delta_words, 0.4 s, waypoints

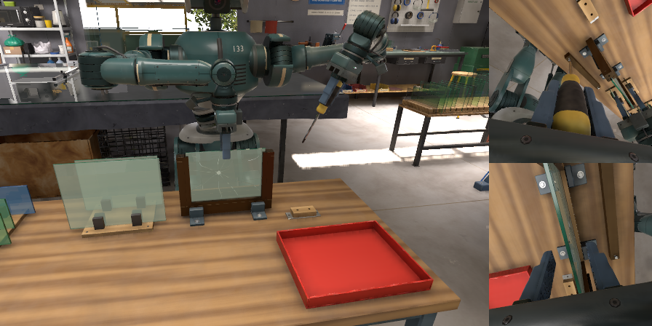R -50 320 790, 0 100 0, -17 0 98, 40. L 233 196 872, -40 91 2, -62 -25 -75, 29. Base. Camera 1279, 0 41 91, 100 -1 0

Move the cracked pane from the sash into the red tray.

R down 14 tipaway 0 L right 0 close 28 B500500500
